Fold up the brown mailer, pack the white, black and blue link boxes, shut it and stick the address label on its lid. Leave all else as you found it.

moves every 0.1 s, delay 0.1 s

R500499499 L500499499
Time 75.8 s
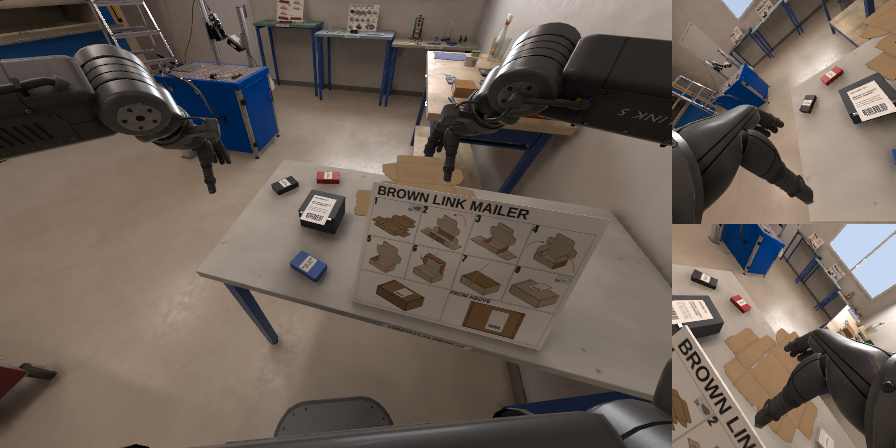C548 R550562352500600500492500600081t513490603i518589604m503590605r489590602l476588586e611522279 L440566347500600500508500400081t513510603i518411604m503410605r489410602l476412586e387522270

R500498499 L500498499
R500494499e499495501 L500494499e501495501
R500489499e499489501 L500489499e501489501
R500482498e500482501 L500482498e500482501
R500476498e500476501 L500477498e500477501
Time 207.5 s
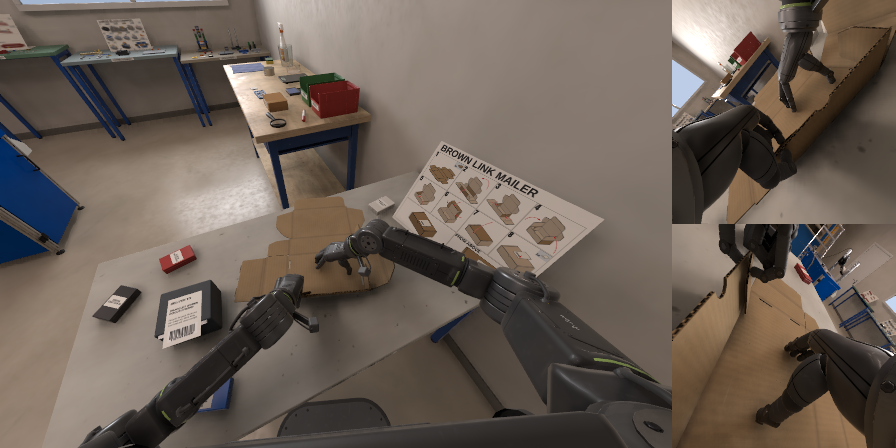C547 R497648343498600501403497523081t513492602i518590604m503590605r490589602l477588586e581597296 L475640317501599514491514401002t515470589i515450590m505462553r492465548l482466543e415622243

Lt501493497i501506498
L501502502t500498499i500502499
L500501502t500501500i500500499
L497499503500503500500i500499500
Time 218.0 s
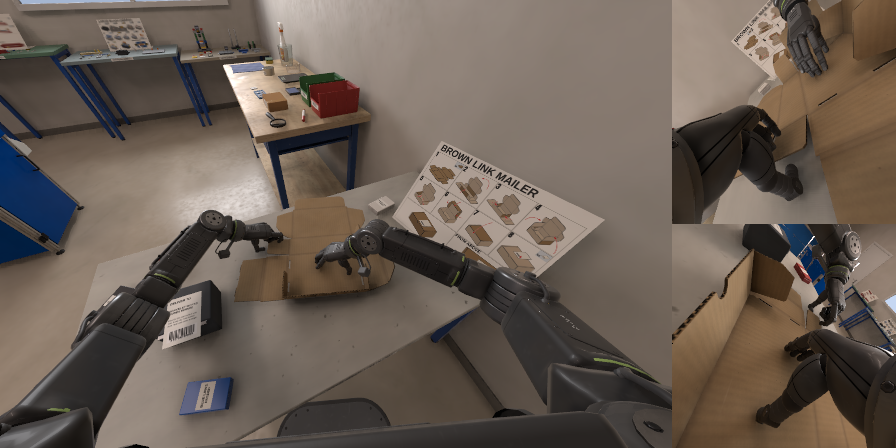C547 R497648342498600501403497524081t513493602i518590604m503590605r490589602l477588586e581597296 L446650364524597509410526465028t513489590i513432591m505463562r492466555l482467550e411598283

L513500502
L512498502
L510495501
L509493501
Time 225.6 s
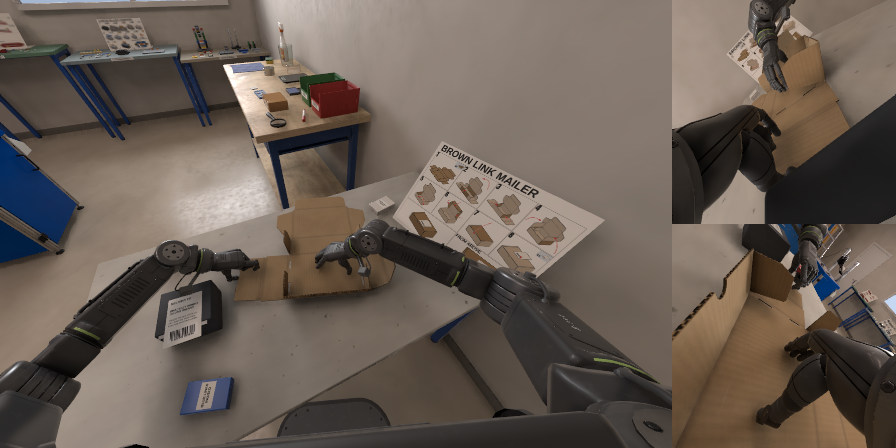C547 R497649343498600502403497524081t512492602i518590604m503589605r490589602l477588586e582597296 L433648337524597509410525465031t512491592i513432591m505463562r492466555l482467550e390598257

Rt500501500m500504501 L509487501
L510487501t503494497
Rm500505500 L512487501
Rt501501500 L515487501
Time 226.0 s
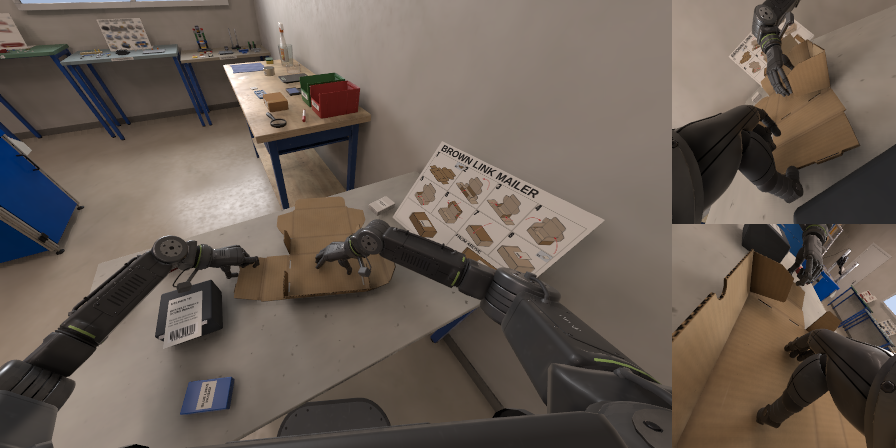C547 R497648343497600502403497524081t512492602i518590604m503588606r490589602l477588586e582597296 L434644338523597510410525465030t513490591i513432591m505463562r492466555l482467550e389597257

Rm500506500 L518487501t501497499
L520488501t500496500i500503500r500500499
Rm500506500 L521490502t500496500i500505499m500500498r500500498l500500499
L521493502500500499500t501495500l500500498
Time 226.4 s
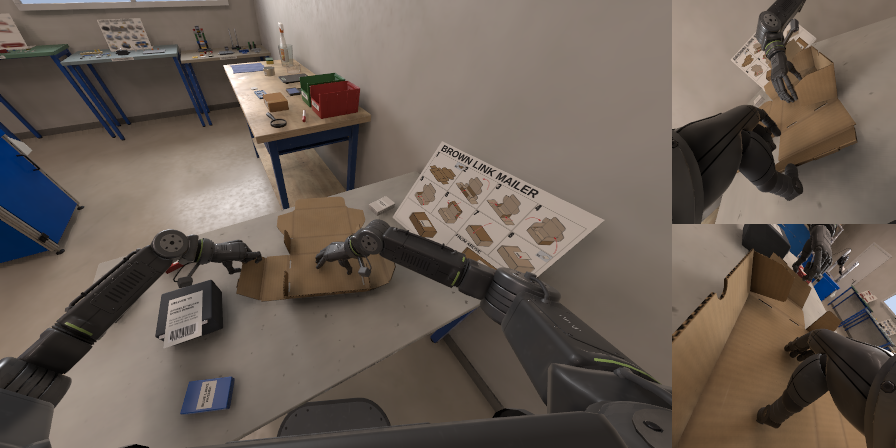C547 R498649343497600502403497524081t512493602i518590604m503589606r490589602l477588586e582597296 L437639338523597509410525465028t513488590i513433591m505463562r492466555l482467550e388595258

L521496502t501493499i501505499m500500497r500500498
L521498501t501492499i501504499
Rt502500500 L521501501t501492499i501504499m500500498r500499498l500500499
L520503501t501493500i500504500
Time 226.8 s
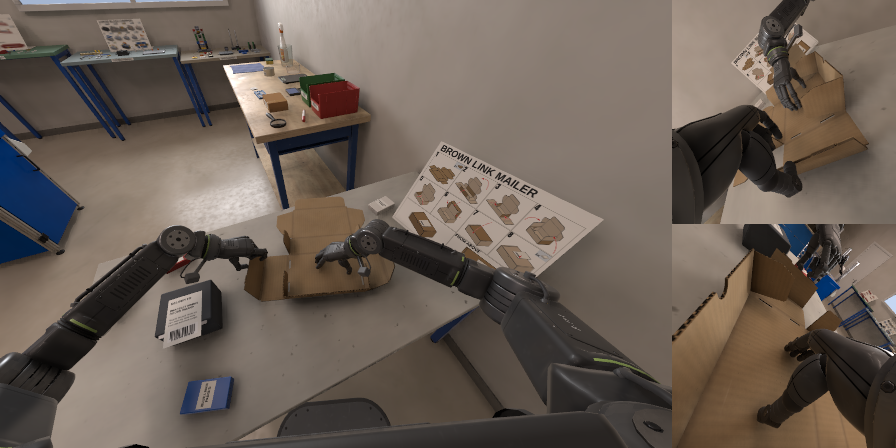C547 R497649343498600502403497524081t512493602i518590604m503590605r490589602l477588586e581597296 L443635339523597510410525465020t513484589i514439590m505463559r492466553l482467548e389595259

L518504501t501495500i500505500m500500499l500500499
Rm500505500 L515504501t501495500i501506499
L512505500500501500500t500495500i501506498m500500499r500500499
L505506499500505501500t501494499i501506498l500499499
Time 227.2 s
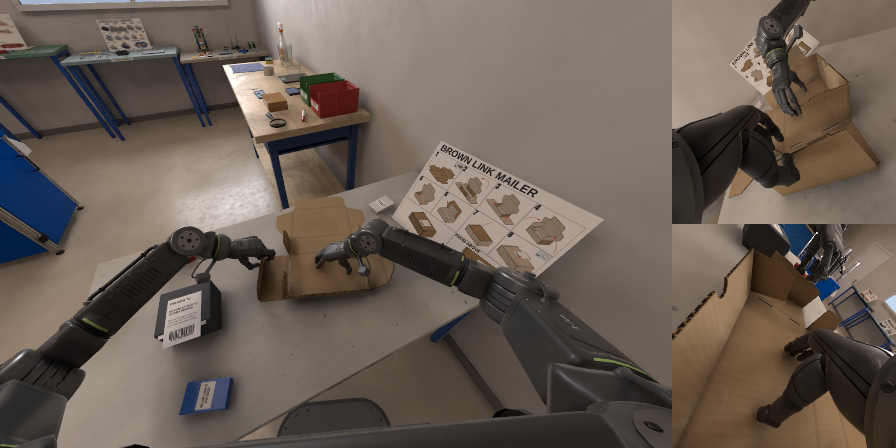C547 R497649343498600501403498524081t513494602i518590604m504590605r490589602l477588586e581597296 L449635339524597509410525465009t514475588i515445590m505463558r492465552l482467547e390597260

Rt502500501m499504500 L497508498499509503500t501493499i501506499m500500499
L489511497499508503500t501493498i501506499r500500499
L485514497499505502500t501494499i501506499m500500499l500500499
L484515497t501496500i501506498
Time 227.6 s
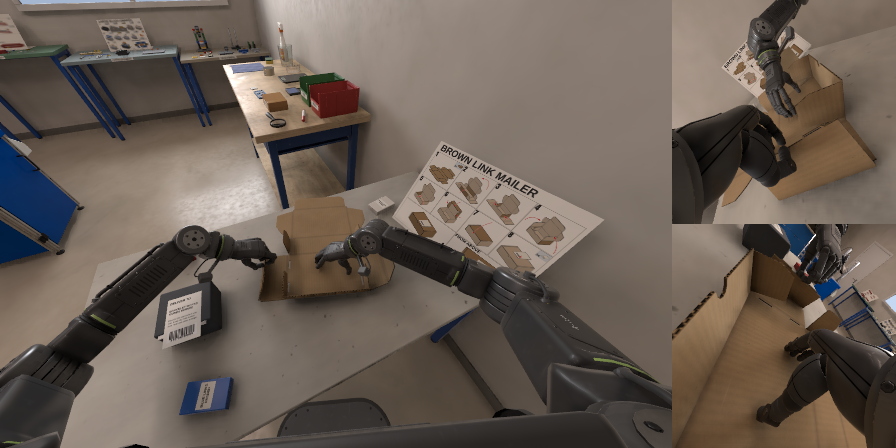C547 R497649343498600501403498524081t513494603i518590604m504590605r490589602l477588586e581597296 L449638338522597507407523471000t515466585i516452588m505463557r492465551l482466546e392597262

Rm499504500 L484517497t500500503i500504501
L485518497t500502504i500504502m500500501l501500501
Rm499503500 L488518497t500502504r500500501
Rm499502500 L491518498t500502504i500506503
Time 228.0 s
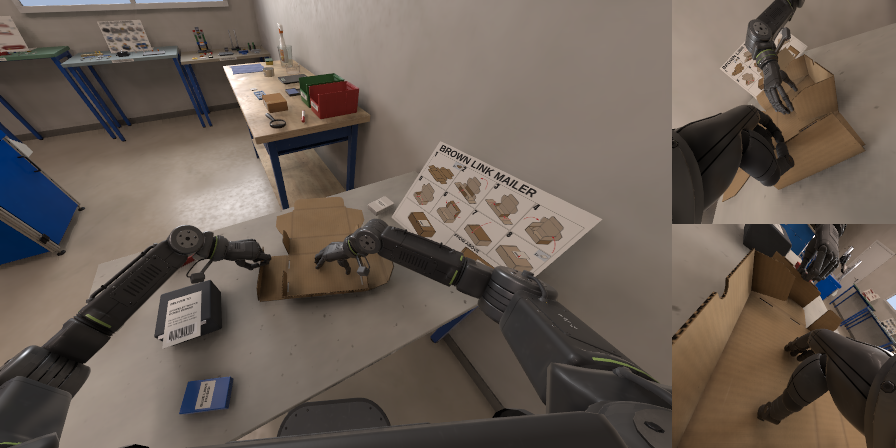C547 R497649343499600501403499524081t512495603i518590604m503591605r490589602l477588586e579597297 L444638338522597507407523473000t515463583i516449586m505463556r492465550l482466545e390597262

hold
hold
Rt504498499m500502500 Lt500505506i500503505
Lt499506507i499502506m500500501r500500501
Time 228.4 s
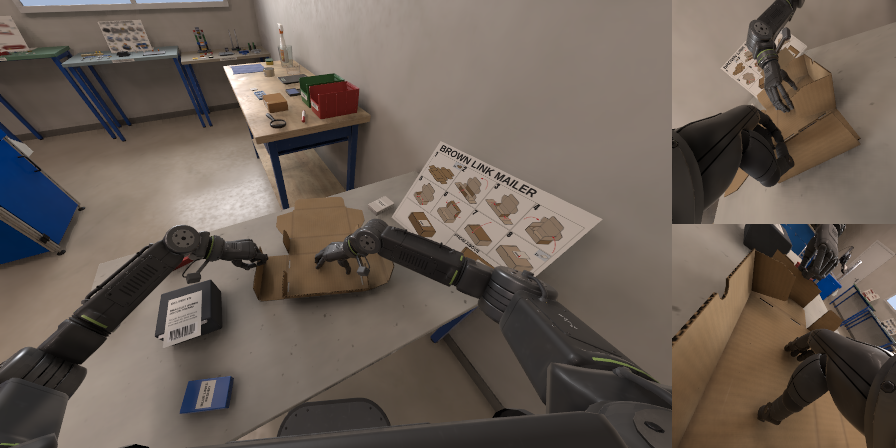C547 R497649343499600501403499524081t512495603i518590604m503591605r490589602l477588586e580597297 L442638338522597507407523473000t515464583i516449585m505463557r492465551l482466546e390597262

Rm500501501
Rt504499500 Lm500500502l500501501
hold
Rt504499500m501500501
hold
Rm501500501
hold
Rm501499501
hold
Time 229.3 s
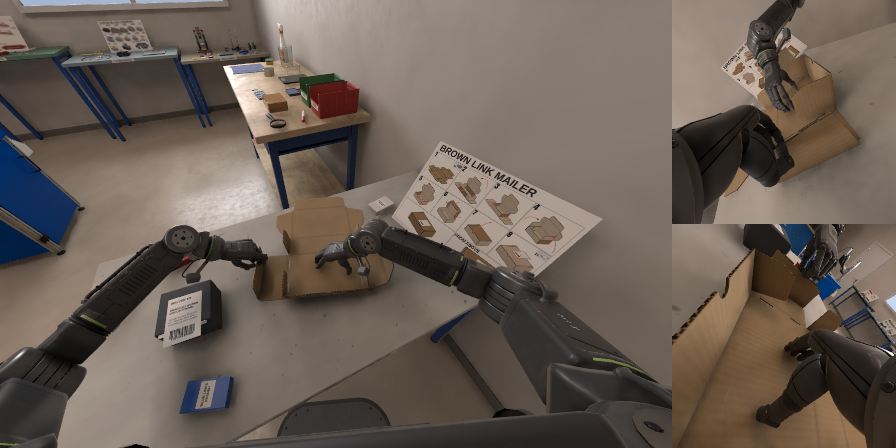C547 R497649343498600502403498524081t514493602i518590604m503591605r490589602l477588586e580597297 L442638338522597507407523473000t515464583i516449585m505463559r492465552l482467547e390597261

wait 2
Rm501498502
Rt503500500
L500516498499503502500
L501514498499507502500
Rm501497502 L503509498498508503500
L505504498498505504500
Rt501500501 L508498499498502506500e499494507
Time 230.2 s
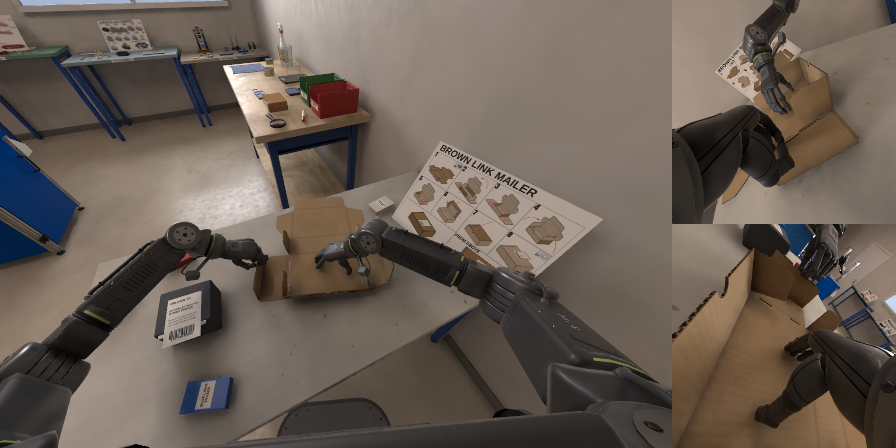C547 R497649343498600502403497524081t515493602i518590604m504591605r490589602l477588586e580597296 L443637338521598505405521478000t515464584i516450586m505463559r492466552l482467547e390596263

L512487502499500506500t500502502i500502501r500500501l500500501
L516478502499500507500t501497499i501504499
Rt500502500m499499501 L518478501499500507500t501495498i501505498
Rt500502500 L513485501t501494498r500500499l500500499
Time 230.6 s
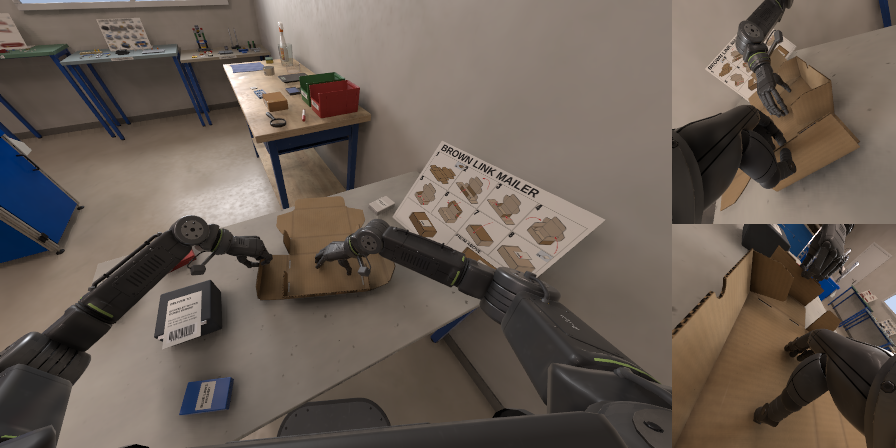C547 R497648343497600502403497524081t515492603i518590604m504589605r490589602l477588586e581597296 L447634337513599503403514479000t515469589i516453590m505463559r492466553l482467548e391594265

Lt501494498i501504499m500500499
Rt500501500 Li500504499
Lt499503502i499499502m500500503r500501503l500500503
R500500500500500500500t499501500 L500500500t499498502i499502502m500500504
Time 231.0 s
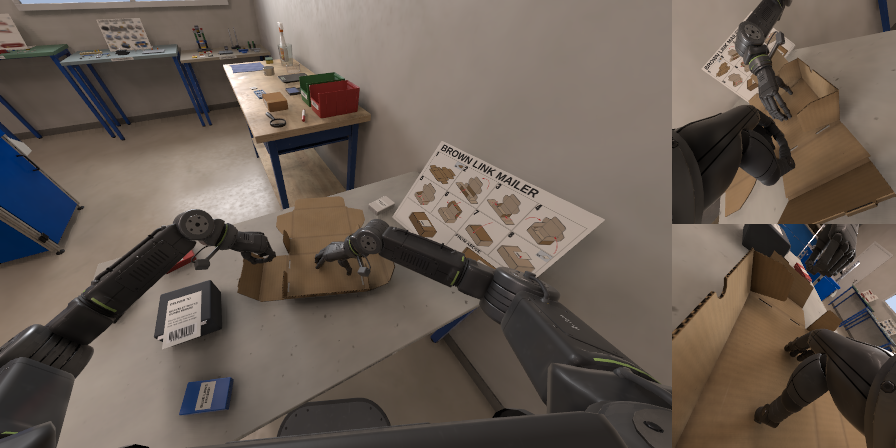C547 R497648342498600501403497524081t515492602i518590604m504589605r490589602l477588586e581597296 L449631337510599503403511479000t515465588i516455590m505463558r492466552l482467547e391593267

Li500502501
Lt500501500i500500501
Lt501498498i501503498m500500499r500500499l500500499
Rt499499501m499501500 Lm500500498r500500498l500500498
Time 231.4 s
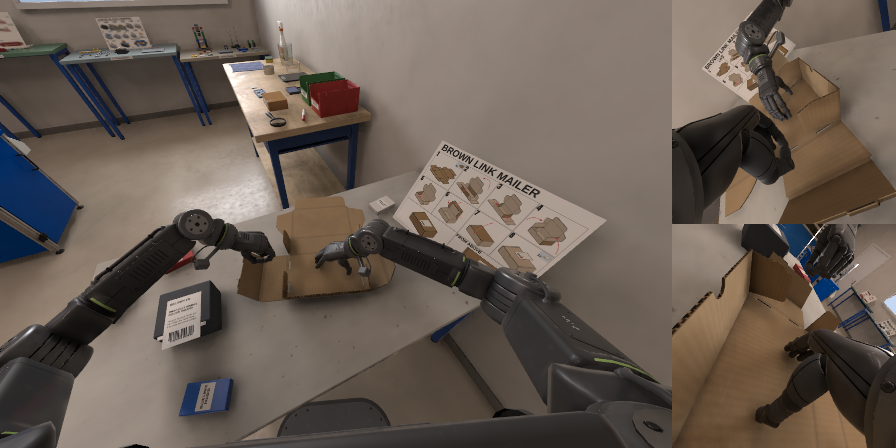C548 R497648342497600502403497524081t514493602i518590604m504588606r490589602l477588586e582597295 L450631337510599502403511479000t514466590i516455592m505464562r492467555l482467550e391593266

Rt499497501 Lt501493497i501507496m500500497
Rm499501500 L501500499t502489495i502510494m500500497r500500497l501500498
R502504498499500498500m499501500 L509495499500500503500t501495498i501505497m500500497l501499498
R504508497499500497500 L520488500499501506500t500498499i500502499m500500497r500500498
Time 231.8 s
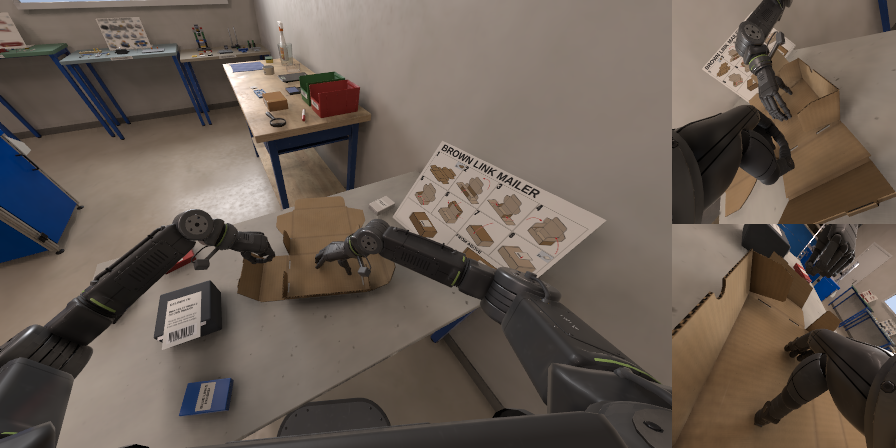C548 R497648342497600501403497524081t513490603i518590604m504589606r490589602l477588586e581597295 L450631337510599503403511479000t515464590i516457591m506463559r492467552l482467548e391593266

R505510497498500496500t499499500 L528484501498501508500r500500498l500500498e510493522
L531485502498500508500t500499499r500499499l500500498e511489526
L531488503498500508500i501502499l500500499e510486526
Rm500497501 L530492503499500507500r499499500e511485526
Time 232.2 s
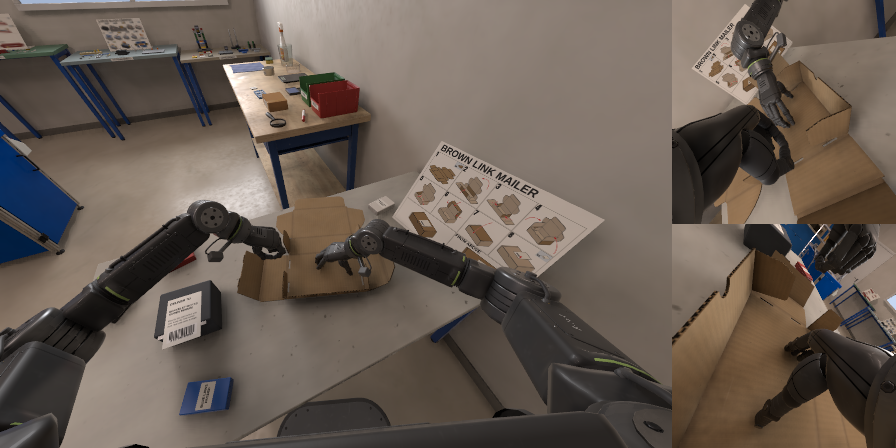C547 R498649342499600501403499524081t513489603i518590604m503593604r490589602l477588586e581597296 L457627338503600501402503479000t514465590i516456592m506463556r492466550l482466546e393591273

Rm500496502 L528495503499500506500e513489524
Rm500495502 L526498503499500506500m500500501l500500501e514493521
L521499502499500505500e513495517
Rm500494502 L515500502e510495513
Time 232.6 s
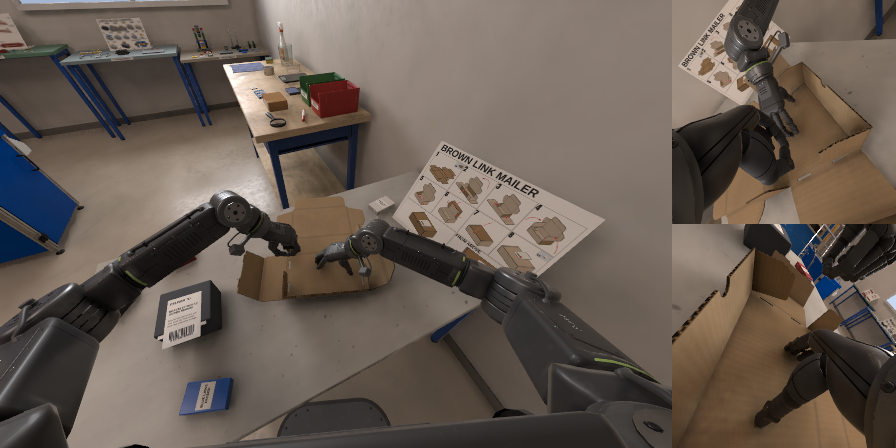C547 R498649342498600501403498524081t512489603i518590604m503593604r490589602l477588586e581597296 L467625339494600499402494479000t514465590i517456592m506463557r491466550l482466546e397587280

Rm501493503 L501499500500500500500e498492503
L485499498501500497500e486491492
Rt500501500m501492503 L470499497501500494500t501500500i500501499m500500501r500500501
L463501496502500491500t500501500i499499499m500500503r500501502l501501502
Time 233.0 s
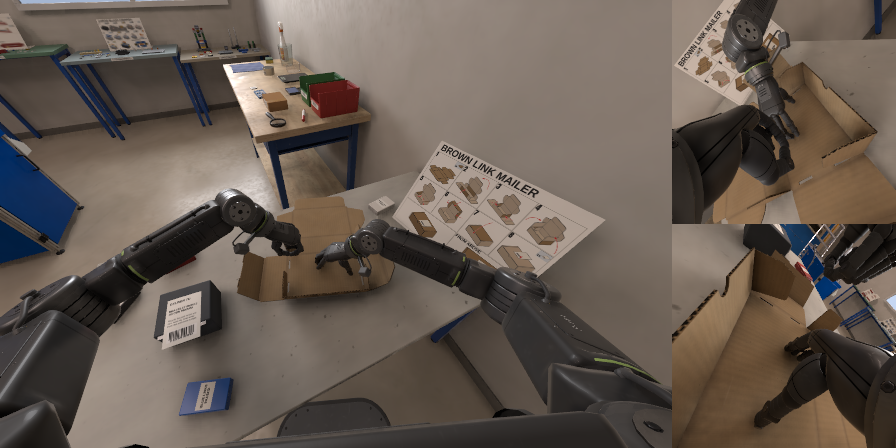C547 R498649342498600501403498524081t513489603i518590604m503593604r490589602l477588586e581597295 L466625339494600499402494479000t514465590i517456592m506463557r491466550l482466546e398585282

Rm500491503 L461505496502500491500t500507501i499493500m500500505r500501504l500501503
Rm500490503 L462508496502500491500t500503500i499497500r500500504l500501504
L469509497501500493500t500507500i499493500r500500502l500500502
Rt500502501m501490503 L478507498501500495500t500502500i499498500r500500501
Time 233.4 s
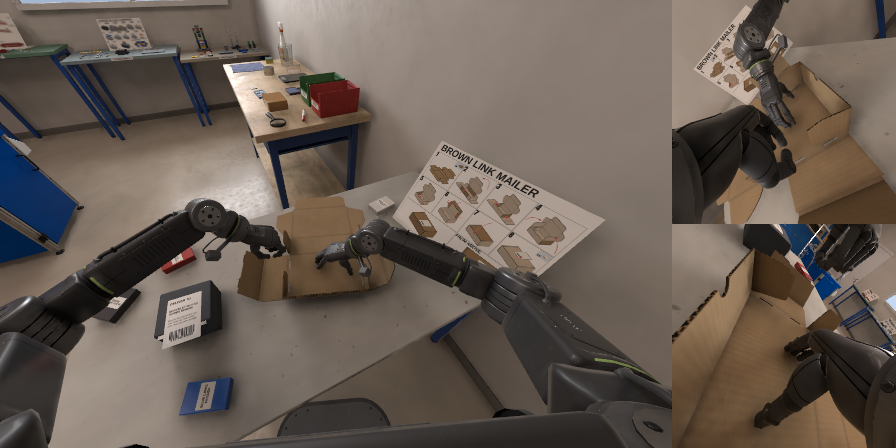C547 R498649342498600501403498524081t513489603i518590604m503592604r490589602l477588586e582597295 L455626337504600502402505479000t514470590i516452592m506464562r491466555l482467550e390584274

Rt500503501m501489503 L487499499500500497500t500507500i499493500
Rt500504501 L493489500t500502500i499497500
Rt500504501m501488503 L496478500t500507500i499493500
Rt500504501m501488504 L499472501i499494500
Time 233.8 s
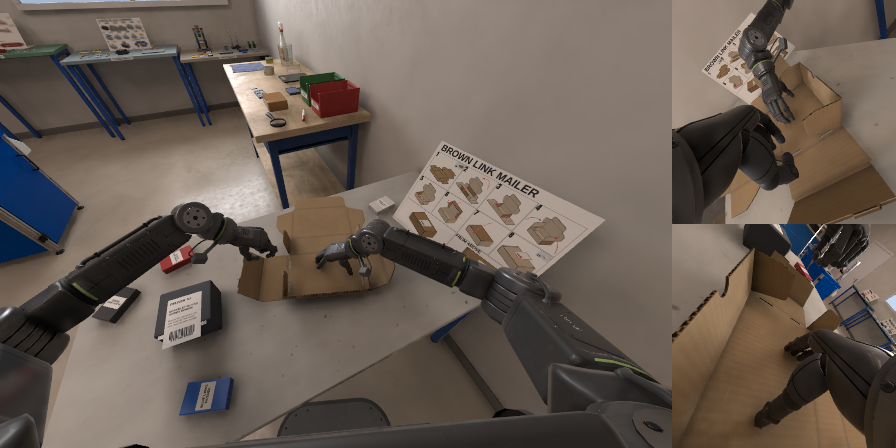C547 R498649342498600501403498524081t513489603i518590604m503592604r490589602l477588586e582597295 L450626337508600502403508479008t514475590i515446592m506463562r491466555l482467550e387584270

Rt500504501m501487504 L501477500i500496500
Rt500505501
Rm501487503 L501495500
hold
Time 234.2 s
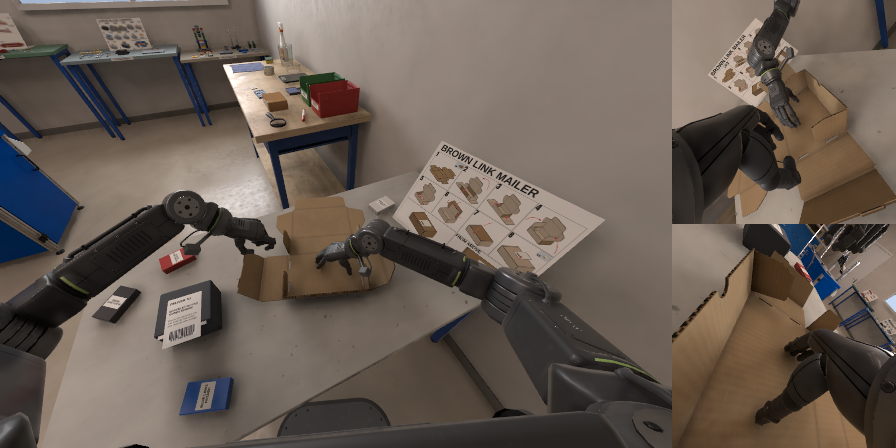C547 R498648342498600501403498524081t513492603i518590604m503592605r490589602l477588586e582597296 L450619337508600502403508479015t514479590i514441592m506463562r491466555l482467550e386581271

Rm501486502
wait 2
Rt500502500m501485502
L502499499
hold
Rt501502500
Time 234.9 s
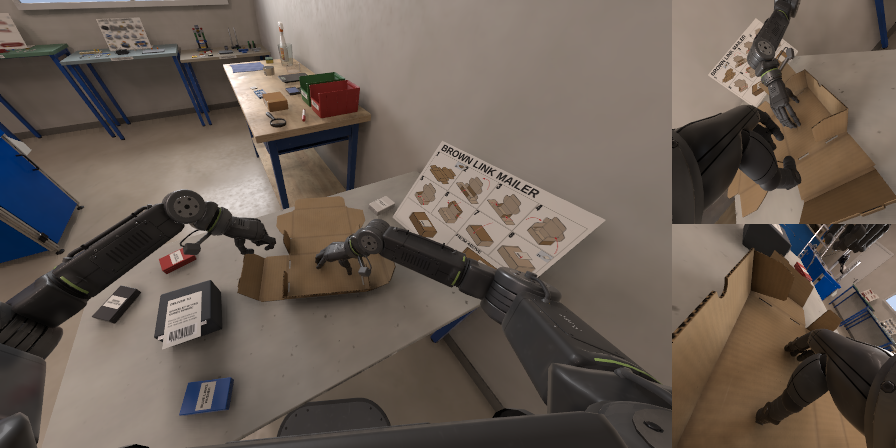C547 R498648342498600501403498524081t513492603i518590604m503591605r490589602l477588586e582597295 L450618337508600502403508479015t514480590i514441592m506463562r491466555l482467550e386581271

Rm501485503 L501500500
Rm501484503
hold
hold
hold
hold
Rm501483502
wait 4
Rm501483502 L490508499501497497500t499503500i499497500
L478516499502494494500
Rm501482502 L468523499503492492500t499506500i499495500
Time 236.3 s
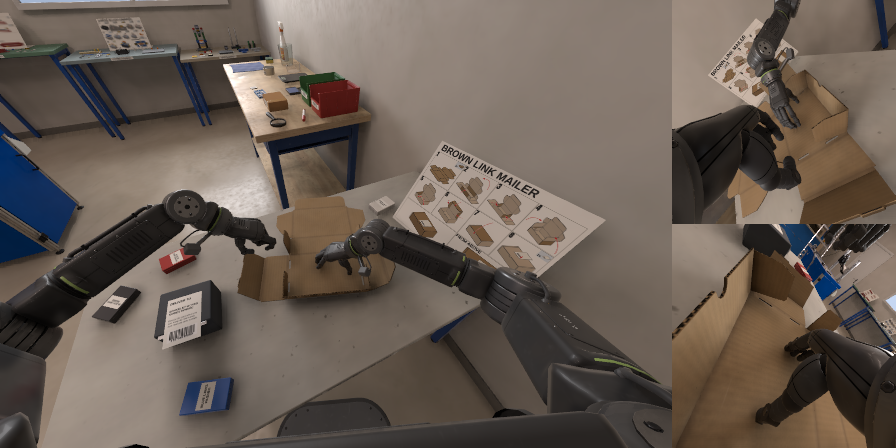C547 R498648342498600501403498524081t513492603i518590604m503591605r490589602l477588586e582597295 L450619337509600502403509479016t514480590i514441592m506463562r491466555l482467550e386581270

L466525498503492491500t500503500i500498500
L466525498503492491500t500506501i500495500
Rm501482503 L470527498502492492500t500503501i500498500
L482538500502493494500t499504500i499496500
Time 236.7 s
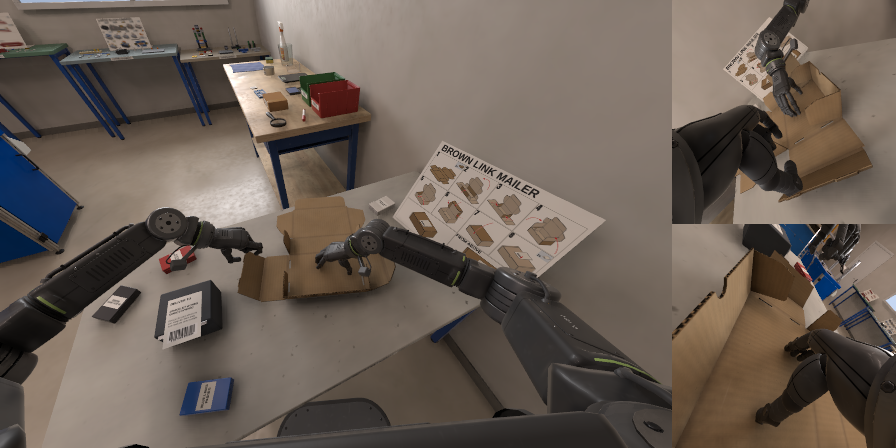C547 R498648342498600501403498524081t513492603i518590604m503590605r490589602l477588586e582597296 L439627337518598506406519471023t513485590i514436592m506463562r491466555l482467550e383583261

L495546501501495496500e508518496
L503539501e509515501
L504522500
hold
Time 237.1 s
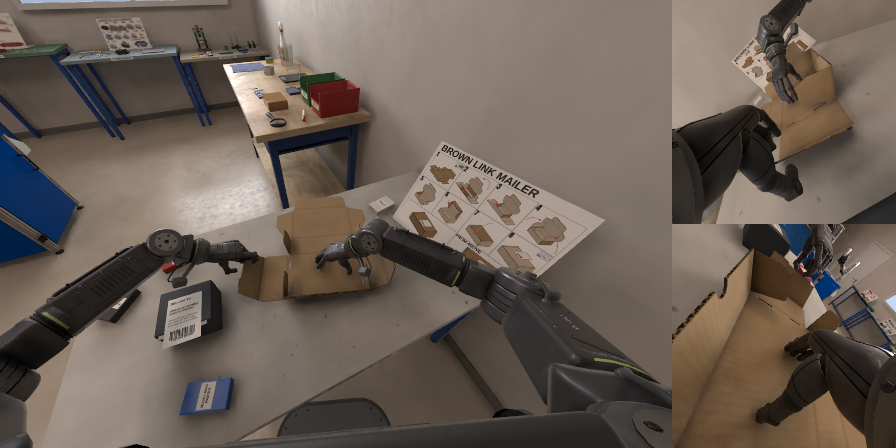C547 R498648342498600501403498524081t513492603i518590604m503590605r490589602l477588586e582597296 L435640337524597509410526465029t513489590i513432592m506463562r491466555l482467550e384588258

hold
Rt500501500m501481502
hold
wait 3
L502499500
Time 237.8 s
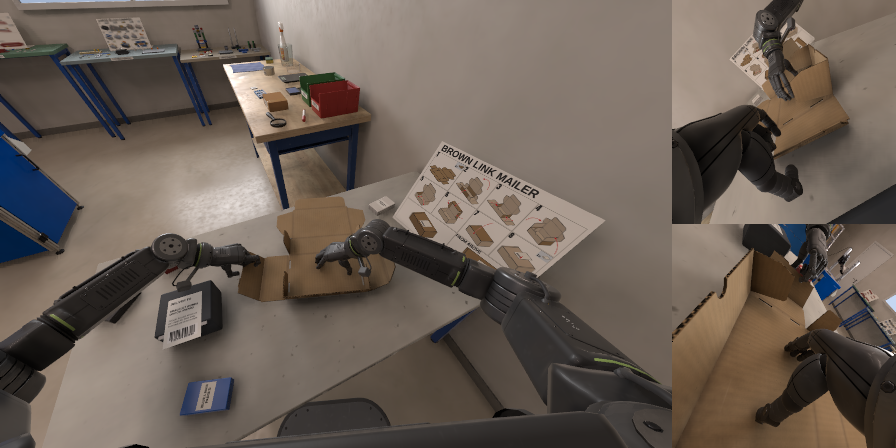C547 R498649342498600501403498524081t513492603i518590604m503590605r490589602l477588586e582597295 L436642337524597509410526465029t513489590i513432592m506463562r491466555l482467550e384588258

hold
Rt499501500
hold
hold
Rm501481502
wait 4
Rm501480502
hold
hold
L507496501
L514491501t500499500i500501500
Rm502480502 L519487501t500498500i500503499
L519487501t500499500i500501500
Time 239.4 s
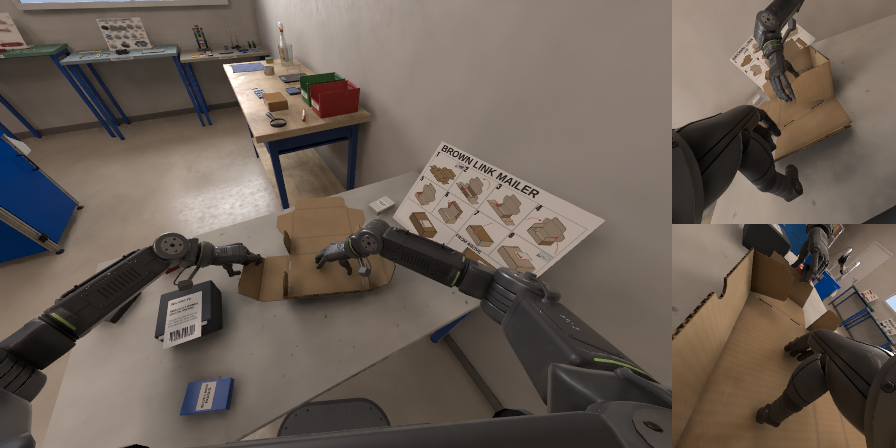C547 R498649342498600501403498524081t513492603i518590604m503590605r490589602l477588586e582597295 L437641337524597509410526465029t513489590i513432592m506463562r491466555l482467550e384588259

L518488501t501497500i501503500
L517489501t501490499i501509498m500500498r500500499l500500499
L518492501t502483496i503516494m500500497r500500497l501500498
L518494501t502479493i503519491
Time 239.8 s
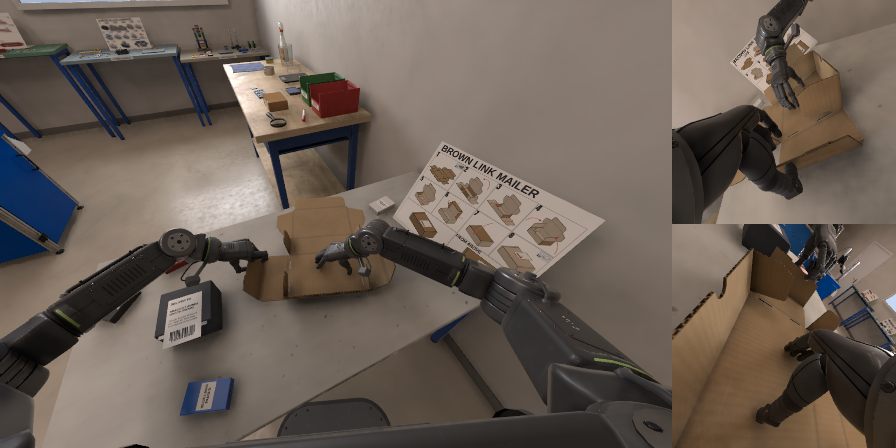C547 R498649342498600501403498524081t513493603i518590604m503590605r490589602l477588586e582597295 L443637337524597509410525465023t513486590i514437591m506463562r491466555l482467550e385588260

L518497501t502484494i502513494m500500497l501500498
L517499501t501491498i500505500m500500497r500500498l501500498
L516501500t501496501i500505502r500500498
L514502500t502494499m500500497r500500498l500500498
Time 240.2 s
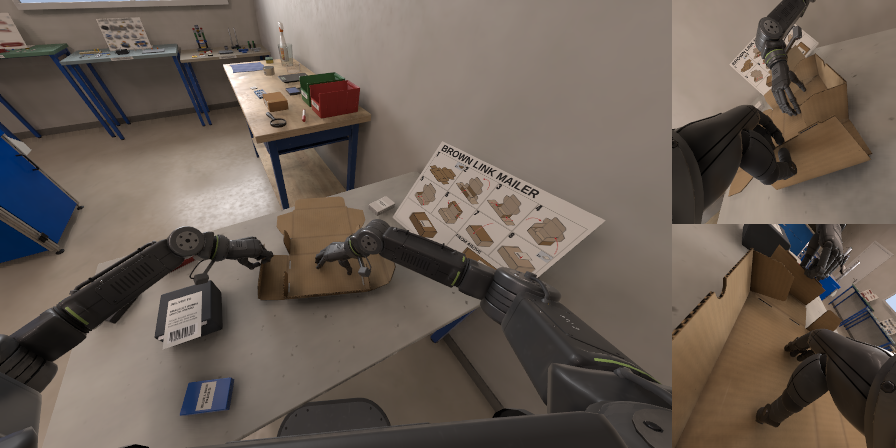C547 R498649342498600501403498524081t513493603i518590604m503590605r490589602l477588586e582597295 L448635338524597509410525465000t514470586i516452585m506463559r491466552l483467547e386588262

Rm501480502 L507504499500504501500i501505499r500500498l500500498
L500507498499508503500t502491496i501508497m500500497r500500498
L492510497499509503500t502492497r500499498l500499498
L487513496t501494499i501507497
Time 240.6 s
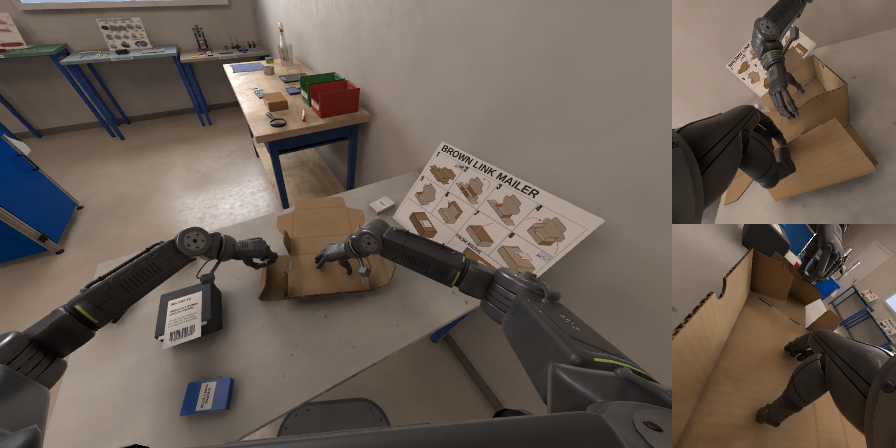C547 R498649342498600501403498524081t513493603i518590604m503590605r490589602l477588586e582597295 L451637338523597508408524468000t514468588i516453589m506463555r492467550l482467545e387589263

L485513496t502493498i502508495m500499499
L485514496i502509494r500499499l500499499
Rt500501500 L487514497t503488495i504517489l500499500
L490511498t503485493i503521482r500499499
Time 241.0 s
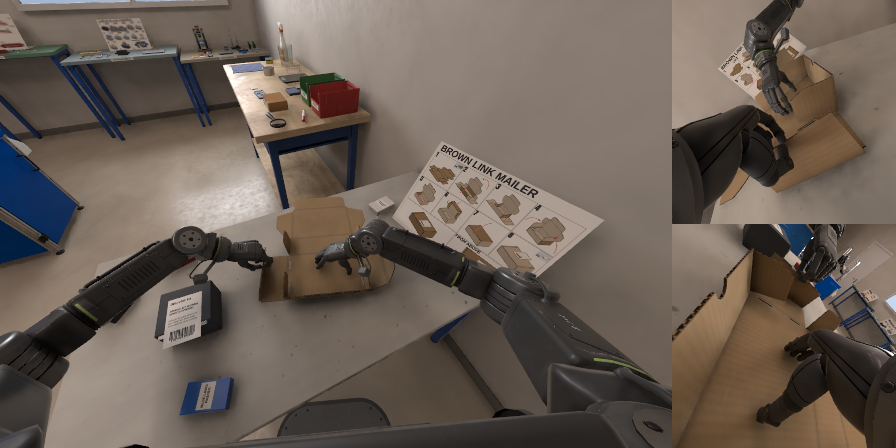C547 R497649342498600501403498524081t513493603i518590604m503590605r490589602l477588586e581597296 L446639337522597507406523473000t514464585i518452590m506463553r492466548l482466543e387590263

L494508499r500499499l500499500
Rt501500500 Lt504486494i505522481
Lt504484492i504521485
hold
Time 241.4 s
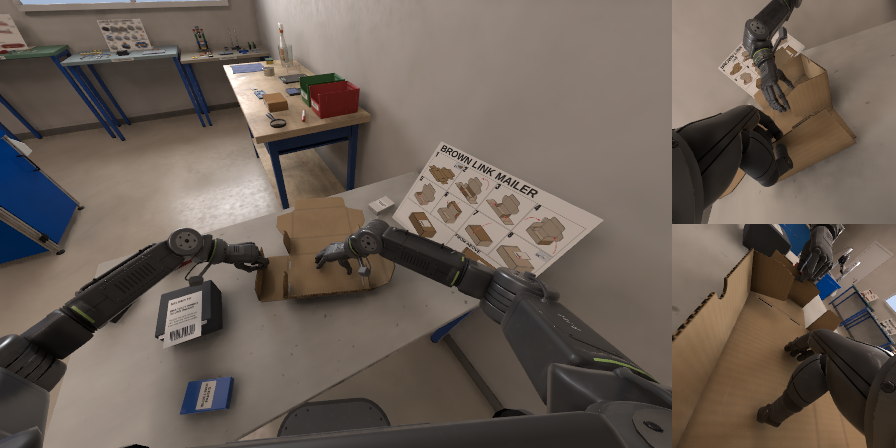C547 R497649343498600501403498524081t512493603i518590604m503590605r490589602l477588586e581597296 L444640337522597507406523473000t514464584i516452590m506462553r492464547l482465543e387590263

Rt501500501
hold
hold
Rt502500500
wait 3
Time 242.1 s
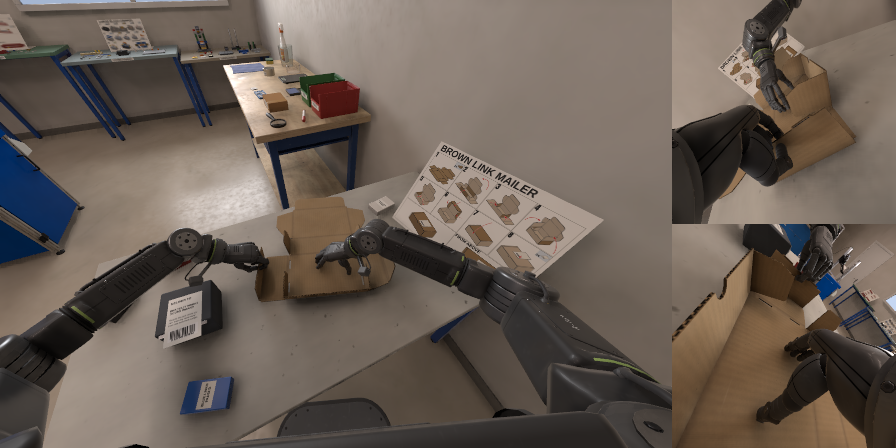C547 R497649343498600501403498524081t513493603i518590604m503590605r490589602l477588586e581597296 L444640337522597507406523474000t514463584i516451590m506462553r492464547l482465543e387590263

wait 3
L501505500499503502500
Rt502500500 L502502500499506503500
L504497500499507504500
L506492500499504505500
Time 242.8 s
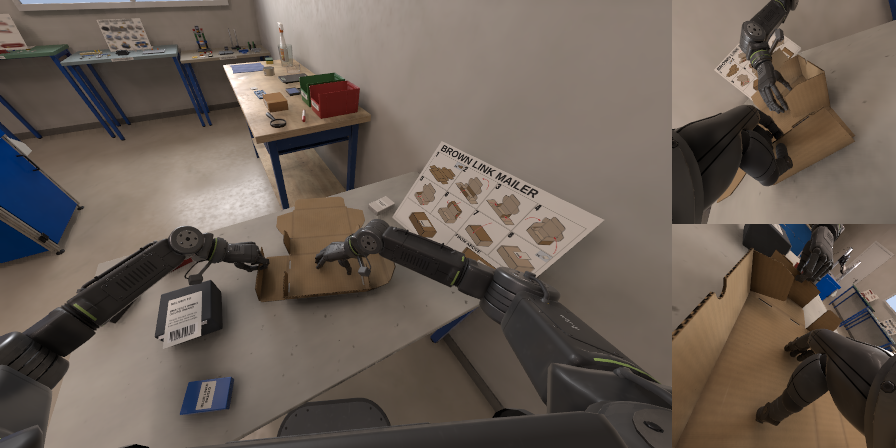C547 R498649343498600501403498524081t513493603i518590604m504589605r490589602l477588586e581597296 L444640337521598505405522477000t514463585i516451591m506462553r492464547l482465543e387590263

L510485500499501506500
L514479501499500506500t505484489i505521482e498488511
L518477501499500507500
L522477502498500507500
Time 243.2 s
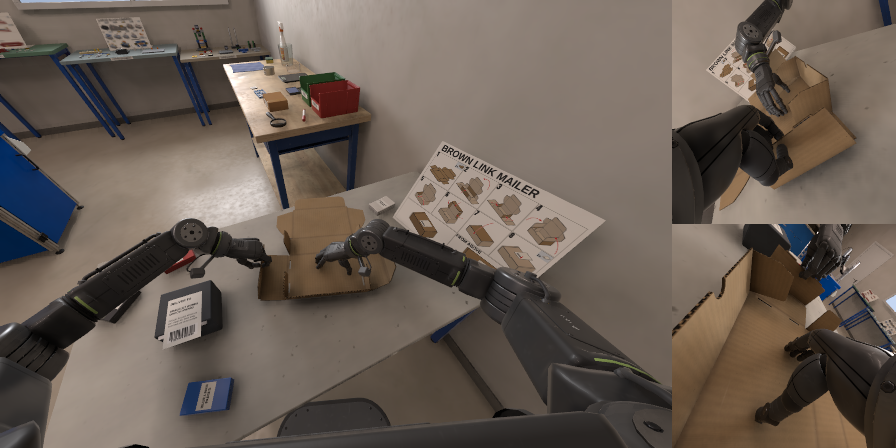C547 R498648342498600501403498524081t514492603i518590604m504589605r490589602l477588586e582597295 L447635336515599504403515479000t514464586i516453591m506462553r492464547l482465543e387588265

Rm501482502 L525478502498500508500
Rt500501500 L527480502498501508500
L529483503498501508500
L531486503498501507500
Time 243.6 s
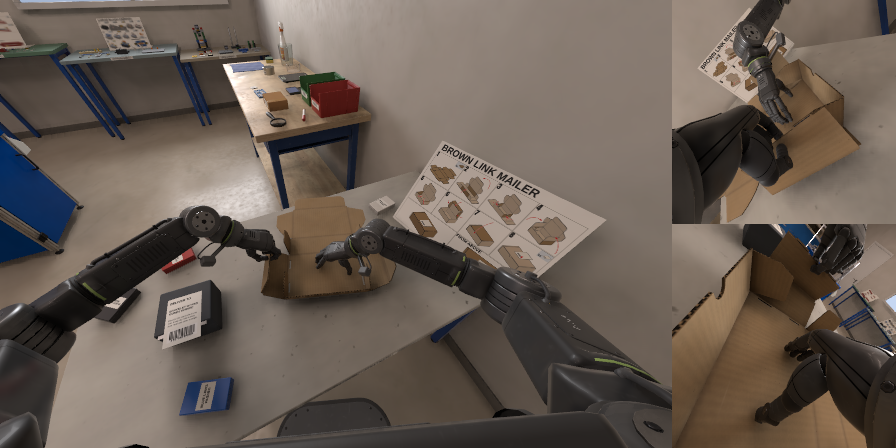C547 R498648342498600501403498524081t514493603i518590604m504589605r490589602l477588586e582597295 L453629337507600502403507478000t514463585i515452592m506462553r492464547l482465543e389584271

L532489503499500507500
Rm501483503 L532492503499500507500
L529495503499500507500
Rt499501500 L526498502499500506500t504485491i505521481
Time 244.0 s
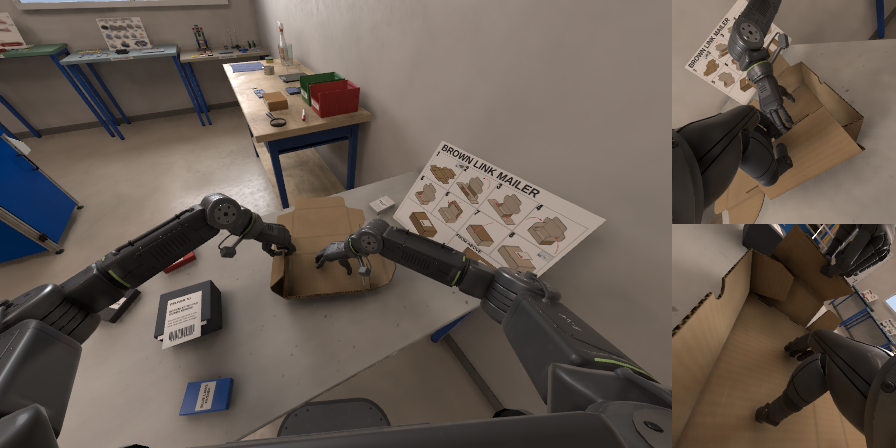C547 R498648342498600501403498524081t514493603i518590604m504589605r490589602l477588586e582597295 L464625338497600500402497479000t514463585i515452592m506462553r492464547l482465543e394583278

Rt499499501 L521499502499500504500
Rm500483502 L514500501
Rt499498500m500484502 L499499499500501499500
Rt499497499 L483498498501501496500t503488494i504517486
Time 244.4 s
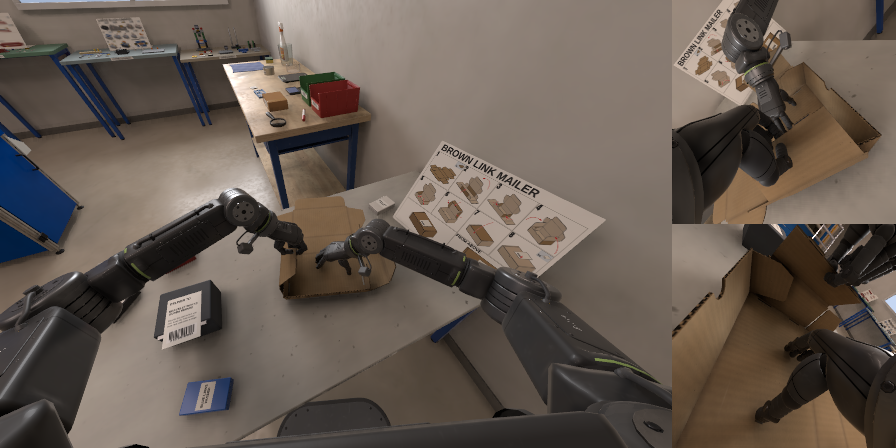C547 R498648342498600501403498524081t513492604i518590604m504589606r490589602l477588586e582597295 L470625339493600499403493478000t514463584i516452592m506462553r492464547l482465543e399584283

Rt499498499 L470499497501501494500t501496498i501507496
L463502496501500492500t500501500i500500501
L462506496501500491500t500501500i500499500
Rm501485502 L464509497502500492500t500499500i501500500
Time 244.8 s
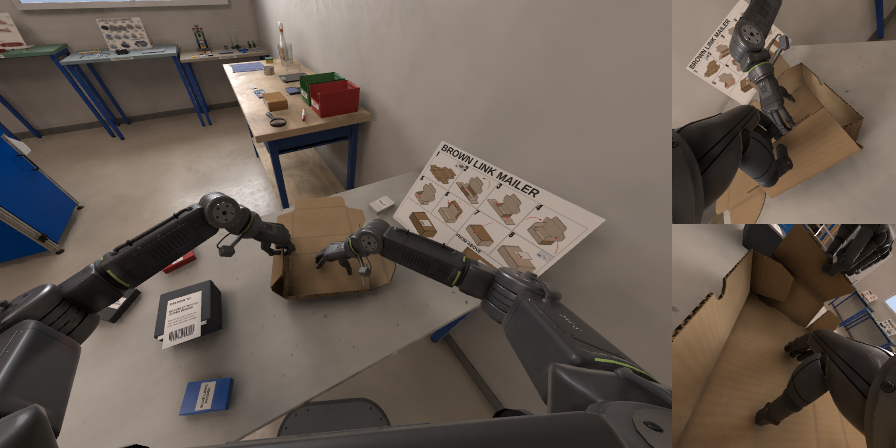C547 R498648342498600501403497524081t513491603i518590604m503589606r490589602l477588586e582597296 L461624338500600500402500479000t513464585i515452593m506462553r492464547l482465543e394583278

Rt500501500 L472509498502500494500t500500499i500500499
L481506498501500496500t500502500i500498499
Rt500502500 L489497499500500497500t500510502i499491499m500501503r500500501l500501502
Rt500502500m500486502 L493487500t501507504i499496500m500501504r500500503l500502502
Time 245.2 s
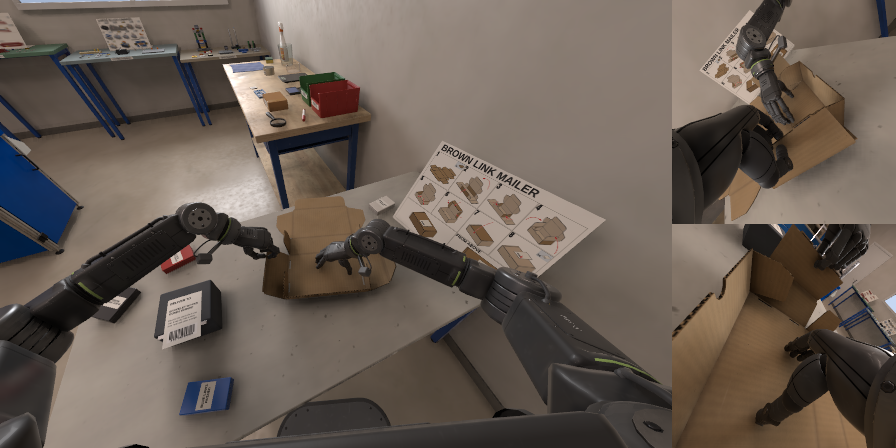C547 R498648342498600501403497524081t513491603i518590604m503589606r490589602l477588586e582597296 L452627337507600502403508479000t513465585i516450592m506462553r492464547l482465543e388584271

L497477500t500510504i499494500m500500505r500501503l500501502e495488501
Rt500502500m500486502 L500472500t500508503i499496500m500500505r500503503l501502503
L502478500t500507502m500500505r500501505
Rt501501500 Ll501501503
